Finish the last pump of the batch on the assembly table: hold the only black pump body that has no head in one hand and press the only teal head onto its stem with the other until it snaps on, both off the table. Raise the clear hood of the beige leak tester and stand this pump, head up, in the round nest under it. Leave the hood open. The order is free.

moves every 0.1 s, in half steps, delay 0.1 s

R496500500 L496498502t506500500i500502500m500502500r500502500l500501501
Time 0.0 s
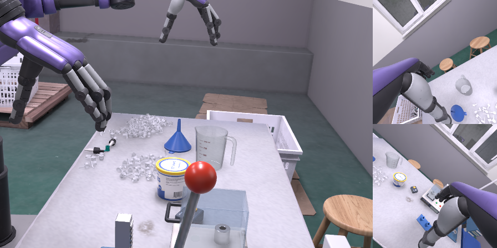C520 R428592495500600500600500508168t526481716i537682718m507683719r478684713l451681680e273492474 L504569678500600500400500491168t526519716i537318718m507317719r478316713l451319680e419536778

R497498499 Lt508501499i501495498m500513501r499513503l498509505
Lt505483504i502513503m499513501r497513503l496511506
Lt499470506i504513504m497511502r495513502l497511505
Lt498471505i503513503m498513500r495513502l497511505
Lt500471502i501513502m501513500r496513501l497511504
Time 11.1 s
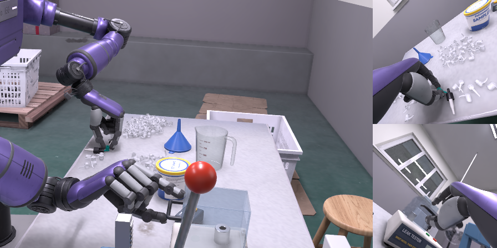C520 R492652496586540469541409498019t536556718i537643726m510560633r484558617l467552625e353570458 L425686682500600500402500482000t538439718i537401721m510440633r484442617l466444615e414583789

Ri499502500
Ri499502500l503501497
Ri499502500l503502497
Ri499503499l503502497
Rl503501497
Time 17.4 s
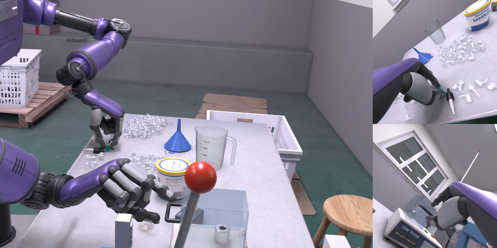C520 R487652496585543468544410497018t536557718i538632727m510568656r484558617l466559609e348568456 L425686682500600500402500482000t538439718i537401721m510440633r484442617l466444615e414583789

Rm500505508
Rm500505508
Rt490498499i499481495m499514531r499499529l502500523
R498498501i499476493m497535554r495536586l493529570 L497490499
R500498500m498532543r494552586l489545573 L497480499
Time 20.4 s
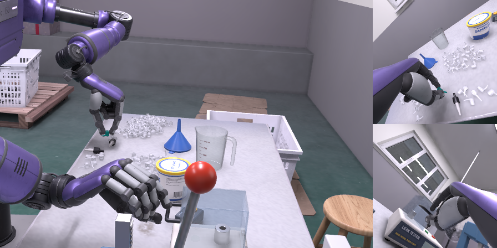C520 R488653496585543468544410497004t536557718i537606720m509569696r482569693l461578679e349568456 L425669682500600500402500482000t538439718i537401721m510440633r484442617l466444615e416573790

R500498500m500492492r501491492l504492494 L497494499
R509498500m501492491r501492492l504492494 L499472498502502499500
R519494501m501492491r501492492l504493494 L501448497504504495500
R525476500500500504500m500493492r501492492l505493494 L506442490511512490500e511454483
R531454499501500511500m500496494r501493492l505494494 L507450483518520483500e518446457
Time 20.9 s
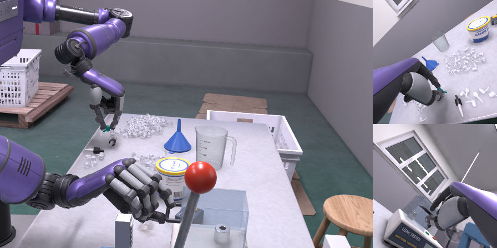C520 R492652496585543469544410497000t536557718i537606720m510555682r483555680l464565670e351569457 L425661682503600502401503484000t538439718i537401721m510440633r484442617l466444615e416570790

R543428495502502521500m500498495r501493491l505494493 L509460479523522479500e519450442
R555412493502500529500t500500501m500499496r501494492l506494493 L509468479522522477500e516458449
R565408495503498532500t500499501m500499496r501496493l506495493 L511476483522522477500e513456452
R568412496503498532500t502499501m500499496r500498495l506496494 L509476484520522478500
R571422497503498528500t501500500i500503500m500500496r500499496l506498495 L509476484519522481500
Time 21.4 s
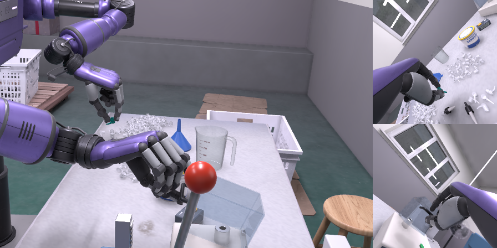C520 R506634494571563468565424495000t536555719i537604719m509552674r485545667l466556660e341560453 L430652678525595519403524508000t538439718i537401721m510440633r484442617l466444615e421556774

R572432496503498523500t500502499i500504500m500500496r500500496l505498495 L509478486518520483500
R577440496502498521500t499502499i500505501m500500496r500500497e576478519 L509480486517518484500
R583446495501498524500m500500496r500500497l505499496e594472527 L509480486516520483500
R589452494501500524500i500500501m500500496r500500497l506499496e610466537 L509480486516520483500
R593462496502500526500i500498500m500500496r500500497l506499496e625460547 L508480489517520482500
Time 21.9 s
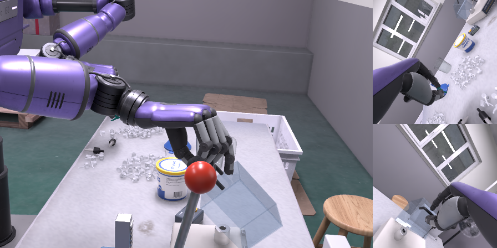C520 R527620493550582471584447494000t537556718i537609720m509552667r486544661l466553655e351554456 L435645675545585528413536532000t538439718i537401721m510440633r484442617l466444615e423546761

R597470496501500527500m500500496r499501497l505499496e634456561 L508478489517520482500e501478493
R598478493500500525500i500498499m500500496r499501497l505500496e639464574 L509478486517520482500e495456473
R598486493499502523500m500500496r499501497l505500496e636490582 L510482488518520483500e494458476
R589494494499502519500m500500496r499501497l505500496e631510585 L511478487519520481500e500496509
R579508495499502516500m500500496r499501497l505499496 L511480490518520483500e502518529
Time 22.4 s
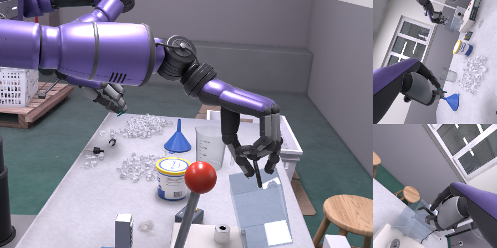C520 R552616492522594474597476494000t537556718i537606719m510552660r486544655l466552651e381543471 L439639671566569531429543555000t538439718i537401721m510440633r484442617l466444615e422535749

R571512497497502511500m500501496r500501497l505499495 L511482492518522483500e504524541
R561512495496502509500i500499500m500501496r500501497 L512478489519524481500e504520546
R546516494497502506500i500499501m500501497r499501497l506500496 L511480492518524479500
R537514494495502503500m500501496r499501497l505500496e549520553 L513478491518524479500e499518555
R528504494494502501500i500498500m500501496r499501497l505500496e564518579 L514476488518522479500e502536576
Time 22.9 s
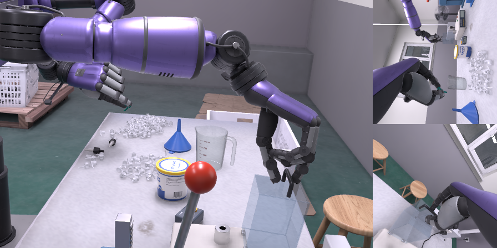C520 R569620491504597476600494494000t537556718i537607720m510553654r486544649l467551646e407543492 L445632668584548526452542577000t538439718i537401721m510440633r484442617l466444615e422538752

R525492500496502502500i500496499m500501496r499501497l505500496e564516584 L516478492520520478500e499526566
R509470509i500498499m500501496r499501497l505500496e545504560 L518480491522520477500e499516557
R481440499i500500499m500501496r499501497l505500496e513486520 L518478491522518477500e496518561
R458420511498498496500i500502500m500501496r499501497l505500496e495476498 L516474487522516477500e494516557
R449420536503494501500m500501496r499501497l505500496 L516472487524514476500e494522553
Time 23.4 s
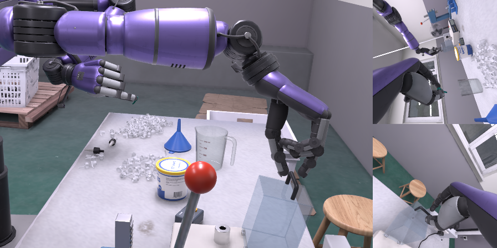C520 R571612491502596474600496493000t536556718i537604719m510555647r486545643l467551641e412541500 L450624665595523519474531592000t538439718i537401721m510440633r484442617l466444615e422545763

R450444563507490505500m500501496r499501497l505500496 L520476487526510477500e495524546
R453468577510486511500m500501496r499502497l505500496 L525478487526506477500e496528543
R452476584512486514500m500501497r499502497l505500496 L524474485525504475500e495536537
R454474588512486514500m500501497r499502497l505501496 L520474487525500475500e496540531
R454472592512484514500m500501497r499502497l505501496 L520474487525498475500e495544530
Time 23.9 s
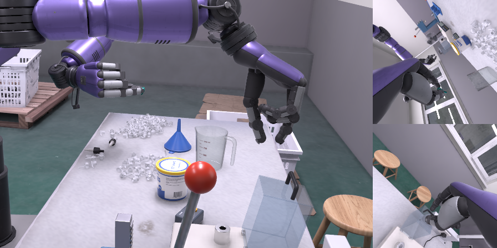C520 R558599510502598480600499504000t536556718i537606719m510557640r486547637l467551636e403534490 L457615660598496517483510598000t538439718i537401721m510440633r484442617l466444615e422552770

R453476591512484514500m500502497r499502497l505501496 L522476486524496474500e495548525
R454474588512486514500m500502497r499502497l505501496 L522476486524496474500e493550522
R455476590513486516500m500502497r499502497l504501496 L522478486526494473500e493552522
R454476592514484513500m500501497r499502497l504500496 L523476488526494473500e492550523
R454476592514484513500m500501497r499502497l504500495 L523476488524494474500e491548525
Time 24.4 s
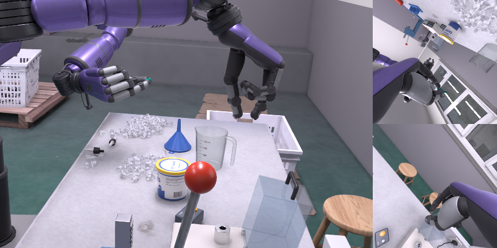C520 R545593536496599489598506519000t536556718i537606719m510559635r485549631l467552631e401531489 L463607657592467519476490597000t538439718i537401721m510440633r484442617l466444615e421565771

R452476589512484514500r499502497 L523476488525496475500e487548527
R455474591511484512500r499502497l504501496 L525476487525494475500e487546532
R456474593513486511500r499502498l504501496 L527476490527494474500e486544533
R454476592513486511500r499502498l504501496 L525474491527496474500e484542533
R454476592513484511500r499502498l504501496 L525474491527496474500e485540535
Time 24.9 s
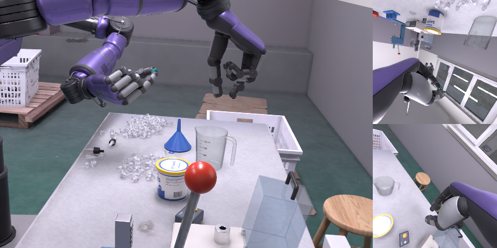C520 R533586561490599497594510533000t536556718i537606719m510560633r485552625l467553626e402529490 L469598653579441515463474589000t538439718i537401721m510440633r484442617l466444615e419579774

R454474592511484512500r499502498l503501496 L525476491527494474500e484540533
R454474592511484512500r499502498l503501496 L528476492527494474500e485534531
R455474594513484511500r499502498l503501496 L528474492527494474500e493506522
R454476592513484511500r499502498l503501496 L526474493528494476500e503480510
R455476591513484511500r499502498l503501496 L528470492528494476500e499488516
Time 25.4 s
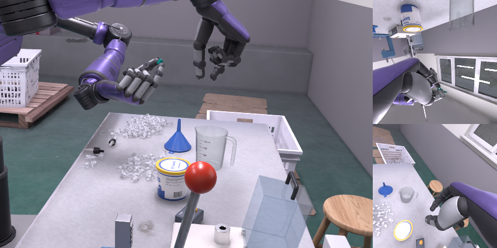C520 R520579586482598504587514548000t536556718i537606719m510560633r485554621l466554620e406527495 L475590649560420503449464578000t538439718i537401721m510440633r484442617l466444615e416588778

R455476594513486511500r499502498l503501496 L528470492528494476500e498496517
R455476594513486511500r499502498l503501496 L527472495526492477500
R455474594512484510500l503502497 L525474496523494479500
R455476590512484510500l502502497e542506557 L518478495518496483500e501484506
R454478592512484510500l502502497e542506559 L510486497511496492500e497502511
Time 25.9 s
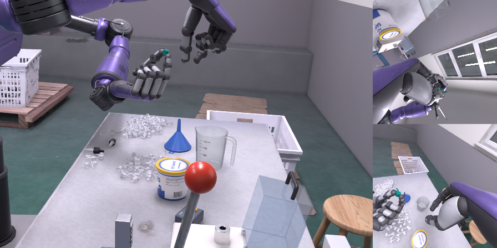C520 R508573612473596510577515561000t536556718i537606719m510560633r484557617l466556616e412527503 L481582646540410487435461565000t538439718i537401721m510440633r484442617l466444615e417583780

R455474594512486510500l502501496e541508560
R454476592512486510500l502501496e543510563
R455474590512486510500l502502497
R461478580511488508500l502502497
R469484562510490506500
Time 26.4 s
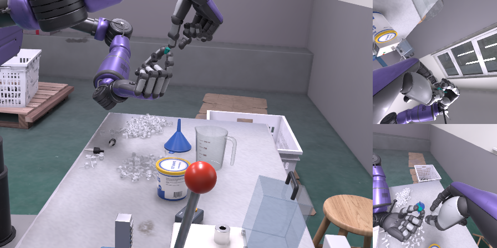C520 R496566637464592514567515573000t537556718i537606719m510560633r484557617l465558611e419526514 L482581646539409484433460563000t538439718i537401721m510440633r484442617l466444615e416582781

R480490535
R492496511
hold
R497498499503500501500
hold
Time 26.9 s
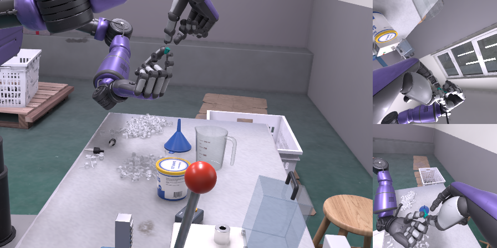C520 R492564643462591516564514576000t536556718i537606719m510560633r484557617l465559610e421527518 L482581646539409484433460563000t538439718i537401721m510440633r484442617l466444615e416582781

hold
R490508503497502499500
R481526508491502496500e510500519
R478536509491502496500e507502514
R481532508
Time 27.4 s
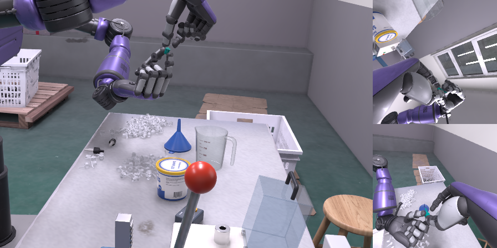C520 R490569644463592513565516575000t536556718i537606719m510560633r484557617l465559610e421526518 L482581646539409484433460563000t538439718i537401721m510440633r484442617l466444615e416582781

R488524502
R491518500
R494508501
hold
hold
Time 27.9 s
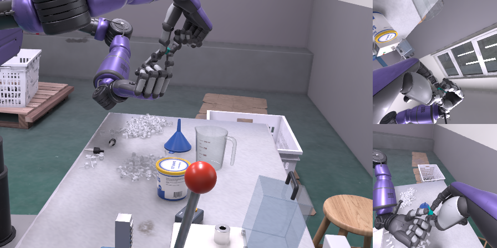C520 R488574645463592512565516574000t536556718i537606719m510560633r484557617l465559610e420528516 L482581646539409484433460563000t538439718i537401721m510440633r484442617l466444615e416582781

hold
Rt496503500i500498500
Rt500506500i500494500
R496498500
Ri500494500
Rt502505499i500494499
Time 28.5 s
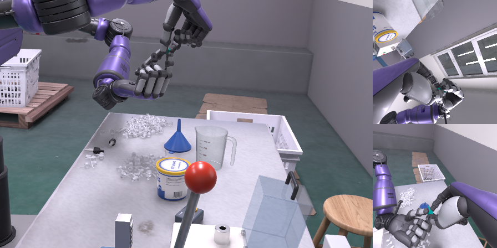C520 R488574645463592512565516574000t535560719i537602720m510560633r484557617l465559610e420528516 L482581646539409484433460563000t538439718i537401721m510440633r484442617l466444615e416582781

Rt503507499i500494500
Rt503510498i500493499
Rt503512497i499491497 Lt498497500i500501499l502498497
Rt503512497i499490497 Lt496495500i500499499
Rt503512496 Lt496493500i500498500l502498497
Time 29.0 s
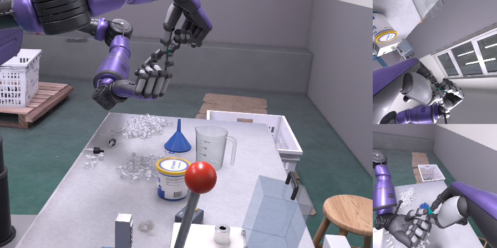C520 R488574645463592512565516574000t536562719i537601721m510560633r484557617l465559610e420528516 L482581646539409484433460563000t538440719i537401720m510440633r484442617l466443613e416583781

L497498499502502499500t498491500i499502499l502498497
Lt501491499i499506498
Lt502491497i499511496
L498496496500500500500t505507499i500503498
Lt506505498i500500499
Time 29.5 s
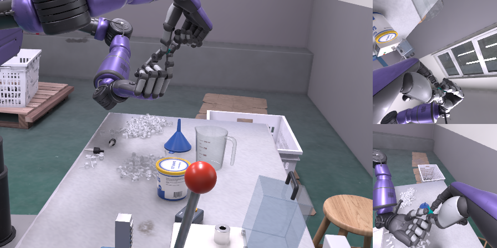C520 R488574645463592512565516574000t536563718i537602722m510560633r484557617l465559610e420528516 L481581646538409484433460563000t537438720i536400720m510440633r484442617l466441610e416582782

Lt506508499i500495501
Lt503513500i500492502
Lt499518502i500496502
Lt496504501i500499500
Lt495492500
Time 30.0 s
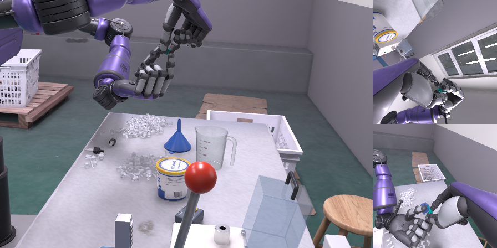C520 R488574645463592512565516574000t538563718i537602722m510560633r484557617l465559610e420528516 L482581646539409484433460563015t542458720i536394721m510440633r484442617l466441610e416582781

Lt496488499i500499499
Lt497492499i500499499
Lt498496499
hold
Lt500498500
Lt500499500
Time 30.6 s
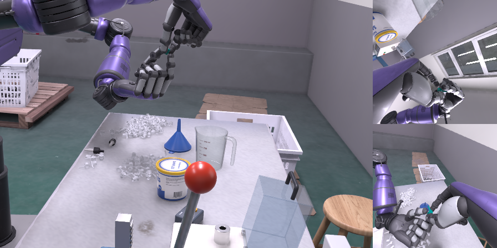C520 R488574645463592512565516574000t538563718i537602722m510560633r484557617l465559610e420528516 L482581646539409484434460563001t537444718i536394719m510440633r484442617l466441610e416582781

R498496501 L496502500
R500488500 L490514503
R504480498 L481532508498500501500
R504470495503498494500 L464548510495502507500
R503466492507498487500 L447558512491504516500e485548506
R493472488512496480500 L435554514485504524500e481550508
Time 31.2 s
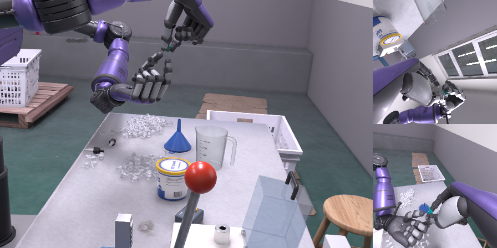C520 R490571645465593513565514575000t538563718i537602722m510560633r484557617l465559610e420527516 L478588647541410485435460564000t537443718i536394719m510440633r484442617l466441610e415587782

R485480488516496475500 L428548513483504527500e479552511
R482490487517496473500 L429546515479504529500e477554512
R483492489518494475500 L431546514479506529500e474556511
R483490489519494476500 L431544514478506527500e474554511
R483492489519494476500 L429546515478504527500e473552512
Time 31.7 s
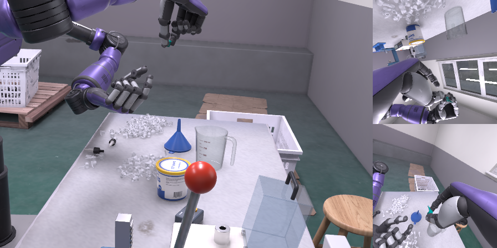C520 R489566643487596524562489578000t538563718i537602722m510560633r484557617l465559610e412532501 L462603652564423495451454574000t537443718i536394719m510440633r484442617l466441610e409600786

R483492489519494476500 L429546515479504529500e471552513
R483492489519494476500 L431544514479504529500e470548516
R486496491516496483500 L431544516478504527500e469546519
R490496494511496487500 L432542518478504527500e466544522
L432544518481504528500e466542525
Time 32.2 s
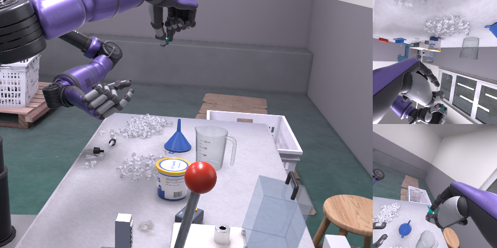C520 R486564641508592539552463577000t538563718i537602722m510560633r484557617l465559610e401541487 L444617657584446503469457585000t537443718i536394719m510440633r484442617l466441610e401613790

L432546518481504528500e465538528
L434544517478504527500e467532531
L435544518479504529500e463528533
L435544518481504528500e463526537
L435542518481504528500e462522540
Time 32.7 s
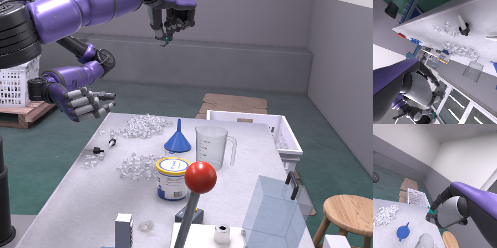C520 R486564641509591541550460577000t538563718i537602722m510560633r484557617l465559610e400543485 L427632662596474505486467593000t537443718i536394719m510440633r484442617l466441610e391624797

L435544518482506530500e463516545
L435544518482506530500e461510550
L436544520480506531500e460506553
L439542521479504529500e460500557
L439546521482504530500e460496562
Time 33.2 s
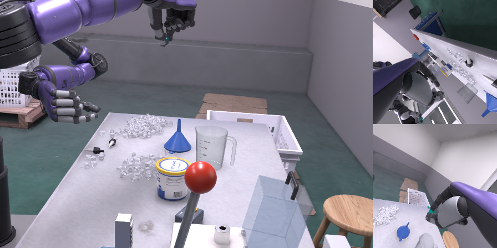C520 R486563641509591541550460577000t538563718i537602722m510560633r484557617l465559610e400543485 L410646667600504501500482598000t537443718i536394719m510440633r484442617l466441610e380631807

L442550519484506529500e461488563
L455566517484506526500e463482563
L473578514488504520500e468480555
L497586508494502510500e479486538
L513584502497502504500e491490521
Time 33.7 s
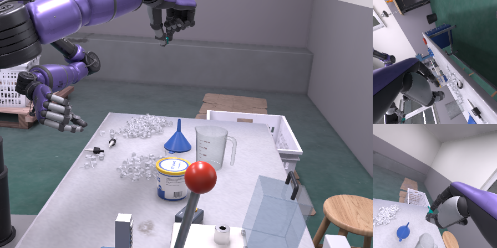C520 R486563641509591541550460577000t538563718i537602722m510560633r484557617l465559610e400543485 L397664672595529494506499600000t537443718i536394719m510440633r484442617l466441610e368631821

L518568500e499490512
L513548500e504490507
L504524500e507486505
hold
hold
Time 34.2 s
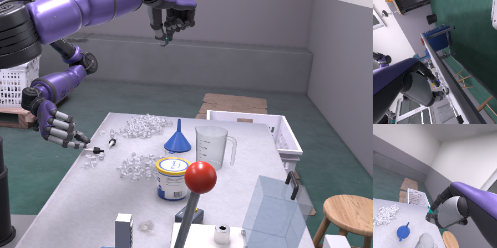C520 R486564641509591541550460577000t538563718i537602722m510560633r484557617l465559610e400543485 L400680672595530494507501600000t537443718i536394719m510440633r484442617l466441610e364633823

hold
hold
hold
L500500500
hold
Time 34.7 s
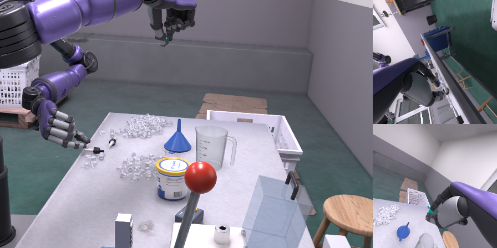C520 R486564641509591541550460577000t538563718i537602722m510560633r484557617l465559610e400543485 L400680672595531493507500600000t537443718i536394719m510440633r484442617l466441610e365632823

hold
hold
L504510500
L513520500
L524526499
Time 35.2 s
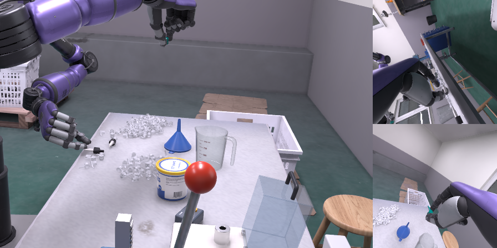C520 R486564641509591541550460577000t538563718i537602722m510560633r484557617l465559610e400543485 L402682672595531493507500600000t537443718i536394719m510440633r484442617l466441610e365632823

L526526498
L521518498e519484501
L512506498
L506500499
hold
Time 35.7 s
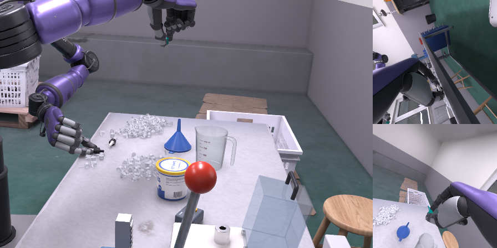C520 R486564641509591541551460577000t538563718i537602722m510560633r484557617l465559610e400543485 L408687671595531493507500600000t537443718i536394719m510440633r484442617l466441610e366631823

hold
hold
Lt499488500i501506500
hold
Lt500488499i500506500
Lt501493499i500506500
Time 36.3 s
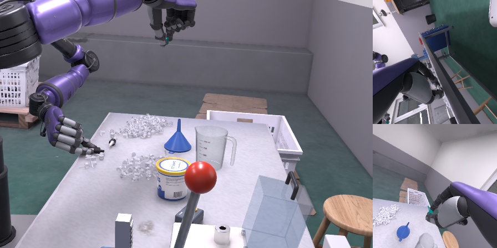C520 R486564641509591541550460577000t538563718i537602722m510560633r484557617l465559610e400543485 L408687671595531493507500600000t536435719i537398720m510440633r484442617l466441610e367631823

Lt501490497
Lt501489496
Lt502490496i499507499
Lt502489496
Lt503487496
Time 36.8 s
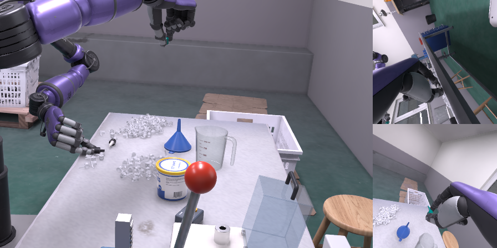C520 R486564641509591541550460577000t538563718i537602722m510560633r484557617l465559610e400543485 L408686671595531493507500600000t536431718i538397722m510440633r484442617l466441610e367631823

Lt503486496
hold
hold
L497474499
L499446498e520474508
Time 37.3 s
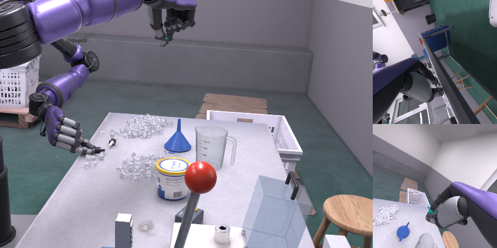C520 R486564641509591541550460577000t538563718i537602722m510560633r484557617l465559610e400543485 L408686671595531493507500600000t537430718i537397722m510440633r484442617l466441610e367631823

L505420497502502495500e531462506
L516410496502502487500e534460509
L533418494502506478500e531460508
L547432491503508471500e530458509
L553442490502510465500e525460509
